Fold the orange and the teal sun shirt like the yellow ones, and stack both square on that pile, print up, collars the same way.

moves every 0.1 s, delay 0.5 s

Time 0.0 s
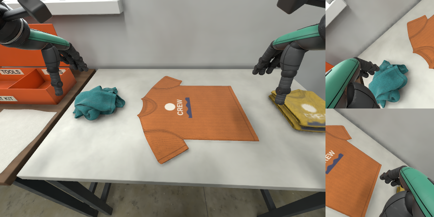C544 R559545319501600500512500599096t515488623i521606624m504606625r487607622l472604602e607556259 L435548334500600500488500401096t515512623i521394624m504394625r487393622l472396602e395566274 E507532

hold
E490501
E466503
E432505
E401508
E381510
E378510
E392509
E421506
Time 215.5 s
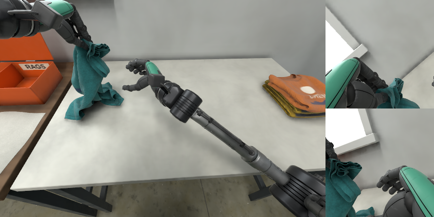C548 R471565343413537533518461590057t515511625i521582625m504583626r487584621l472586609e575591263 L445539349509587549484550415000t515462625i524449626m503448625r488453622l472451609e381552255 E496536

R493497493495511513500e466510477
R493496493495511512500e472506484
R493496492495512512500e476502490
R493496493495512512500e478500494
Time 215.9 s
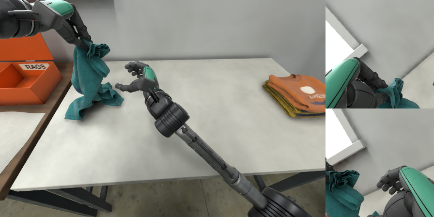C548 R469562341414524546539473588057t515511625i521582625m504583626r487584621l472586609e562599254 L445539349509587549484550415000t515462625i524449626m503448625r488453622l472451609e381552255 E496536

R493496493495511512500e480499497
R495497494496508509500e486499500
R497498497499504504500
R499500500500501501500
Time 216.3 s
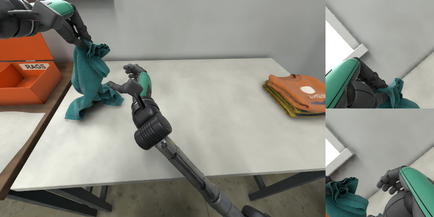C548 R466560338420512559558488581057t515511625i521582625m504583626r487584621l472586609e549602247 L445539349509587549484550415000t515462625i524449626m503448625r488453622l472451609e381552255 E496536

hold
hold
hold
hold
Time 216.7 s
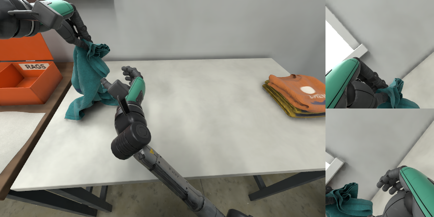C548 R464559336426505568568500574057t515511625i521582625m504583626r487584621l472586609e543601246 L445539349509587549484550415000t515462625i524449626m503448625r488453622l472451609e382552255 E496536

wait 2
R495500503500502500500e498497509
R489501507500504500500e495494518
R486501509501505501500e493492521
R487501509501505501500e493491521
R487500508500505500500e492489521
R487500508500505500500e491488521
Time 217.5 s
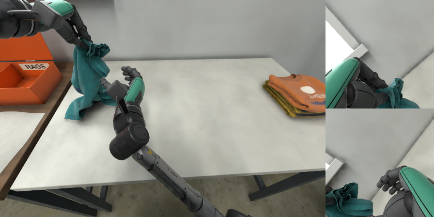C548 R464559337427505568568500573057t515511625i521582625m504583626r487584621l472586609e543601248 L445539349509587549484550415000t515462625i524449626m503448625r488453622l472451609e381552255 E496536

R489500510500505500500e491488521
R490501512500505500500e491487520
R490500512500505500500e490485520
R491500512500505500500e490485518
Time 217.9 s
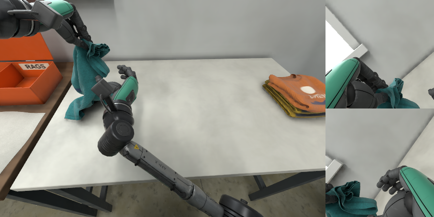C548 R458559341432504573573500568057t515511625i521582625m504583626r487584621l472586609e539597257 L445539349509587549484550415000t515462625i524449626m503448625r488453622l472451609e382552255 E496536

R494500507499503500500e493491511
hold
hold
hold
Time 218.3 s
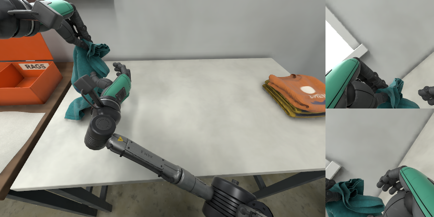C548 R454560346438503579579500562057t515511625i521582625m504583626r487584621l472586609e535591265 L445539349509587549484550415000t515462625i524449626m503448625r488453622l472451609e381552255 E496536

hold
hold
Rt500507500i500495500m500495500r500495500l500496500
hold
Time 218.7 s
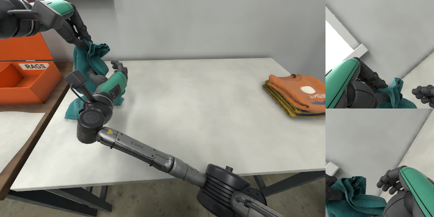C548 R452560348441503581581500559057t515511625i521582625m504583626r487584621l472586609e534589268 L445539348509587549484550415000t515462625i524449626m503448625r488453622l472451609e382552255 E496536

Ri500495500m500494500r500495500l500496500
Rt500504500i500495500m500494500r500495500l500496500
Rt500504500i500495500m500494500r500495500l500496500
Rt500504500i500495500m500494500r500495500l500496500
Rt500504500i500495500m500494500r500495500l500496500
Rt500505500i500495500m500494500r500495500l500496500
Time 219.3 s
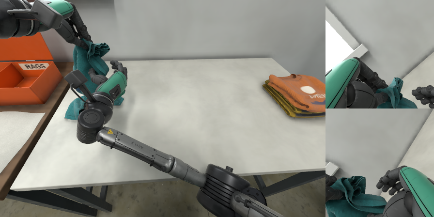C548 R452560348441504581581500559047t515516625i521578626m504579626r487579621l472582609e534589268 L445539349509587549484550415000t515462625i524449626m503448625r488453622l472451609e381552255 E496536

Rt500505500i500494500m500494500r500495500l500496500
Rt500505500i500494500m500494500r500496500l500496500
Rt500506500i500494500m500494500r500496500l500495500
Rt500506500i500494500m500494500r500496500l500495500
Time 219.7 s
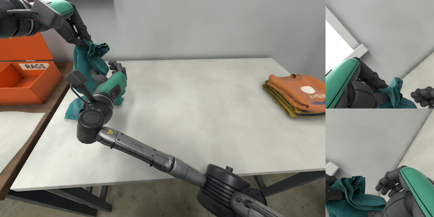C548 R452560348441504581581500559037t515521625i521573626m504572626r487574621l472577609e534589268 L445539349509587549484550415000t515462625i524449626m503448625r488453622l472451609e381552255 E496536

Rt500506500i500494500m500494500r500496500l500495500
Rt500506500i500494500m500494500r500496500l500495500
Rt500506500i500494500m500494500r500496500l500494500
Rt500506500i500494500m500494500r500496500l500494500
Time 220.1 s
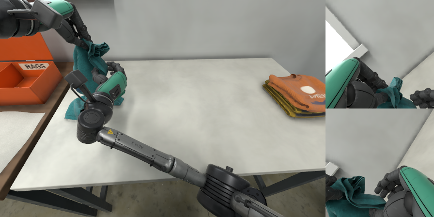C548 R452560348441504581581500559024t515526625i521566626m504565626r487568621l472572609e534589268 L445539349509587549484550415000t515462625i524449626m503448625r488453622l472451609e381552255 E496536

Rt500506499i500494499m500494499r500496500l500494500
Rt500506499i500493499m500494499r500496500l500494500
Rt500506499i500494499m500494499r500495500l500494500
Ri500494499r500495500l501494500
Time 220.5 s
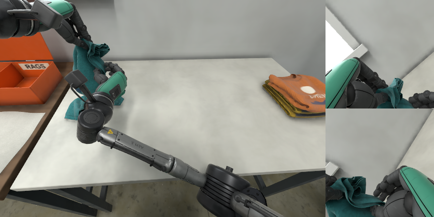C548 R452560348441504581581500559010t515533625i521559626m504557626r487563621l472566609e534589268 L445539349509587549484550415000t515462625i524449626m503448625r488453622l472451609e381552255 E496536

Rt500504499i500497499m500498499r500494500l501493500
Rt501514495i499493497m500495497r500491500l501493500
Rt502522491i498488495m501493496
Rt502527489i498485494m501491496
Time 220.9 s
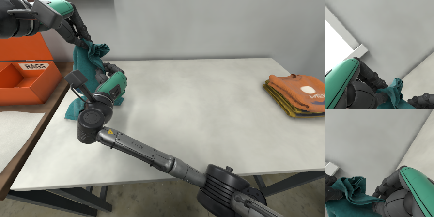C548 R452560348441504581581500559000t515537625i521553626m504552626r487558621l472558610e534589268 L445539349509587549484550415000t515462625i524449626m503448625r488453622l472451609e381552255 E496536

hold
hold
hold
hold
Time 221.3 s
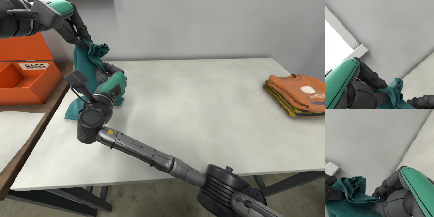C548 R452560348441504581581500559000t515538625i522553626m504551626r487550622l473550610e534589268 L445539349509587549484550415000t515462625i524449626m503448625r488453622l472451609e381552255 E496536

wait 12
R507487502501501500500e507493512 L507487502501501500500
R514474504502502500500e514485524 L514474504501502500500
R518469506502502500500e516480528 L518468505502502500500
R518470506502502500500e516478527 L518469505502502500500
R517469505502502500500e514479524 L517469504502502500500
R516469505502503500500e509484516 L517469504502503500500
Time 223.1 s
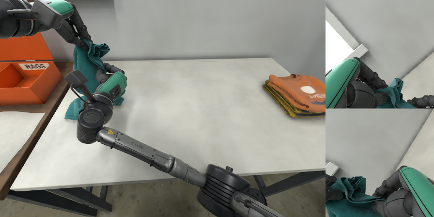C548 R452559348441504581581500559000t516538625i521552626m504550626r487547621l473549610e535588270 L446538349509587549484550415000t515462625i524449626m503448625r488453622l472451609e382551257 E496536

R516469505e507486513 L517469504502503500500
R517469505502502499500e508486513 L517469504502502500500
R518469505502502499500e507488511 L518469504503502500500
R519470505502503500500e506490508 L518470504503502500500
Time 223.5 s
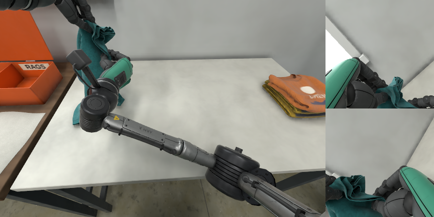C548 R460546351444501583583498556000t516538625i521552626m504550626r487547621l473549610e542579282 L453525351511585551482552417000t515462625i524449626m503448625r488453622l472451609e389548267 E496536

R521475504502502500500e510493506 L521475504502502500500
R526481504502502500500e515496504 L526481504502502500500
R529485505502502500500e518498503 L529485504502502500500
R529485505502502500500e518497502 L529484503502502499500
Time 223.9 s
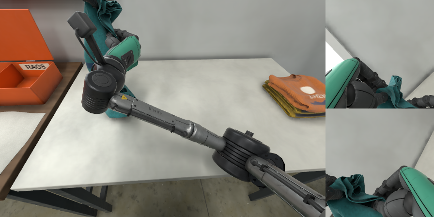C548 R467533353447499585585496553000t516538625i521552626m504550626r487547621l473549610e545573287 L460512353513584553479554419000t515462625i524449626m503448625r488453622l472451609e396541276 E496536

R528484504502502500500e518497501 L528484503502502499500
R528484503502502500500e518497501 L528484503502502500500
R528485504502502500500e518497501 L528485503502502500500
R529485505502502500500e514501499 L529485504502502500500
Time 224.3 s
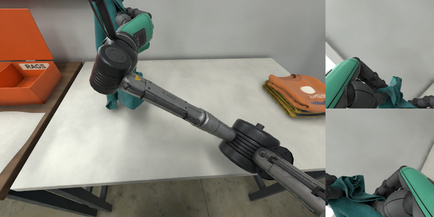C548 R478523355450497586587495550000t516538625i521552626m504550626r487547621l473549610e551571289 L471502355515582555476557421000t515462625i524449626m503448625r488453622l472451609e404535283 E496536

R529484504501502500500e512502498 L529484504502502500500
R529485504501502500500e514499498 L528484503502502499500
R528484504502502500500e516496499 L527484503502502499500
R526486503502502499500e515496499 L526486503502501500500
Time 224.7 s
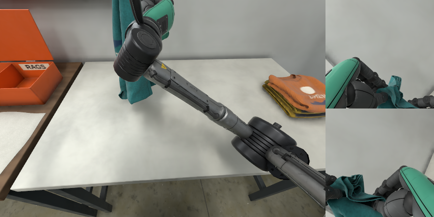C548 R490517357452495588588494547000t516538625i521552626m504550626r487547621l473549610e559570289 L483496357517581556474558423000t515462625i524449626m503448625r488453622l472451609e414530288 E496536

R516491502e509498500 L517491502
R506497501501501500500e503499500
hold
hold
